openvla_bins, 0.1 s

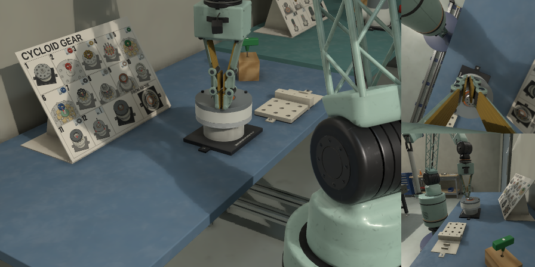R 56 -87 1353, 2 90 43, -94 -13 32, 6. Base. Camera 653, -2 -90 -44

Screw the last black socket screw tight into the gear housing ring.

128 128 128 129 156 141 0 128 128 128
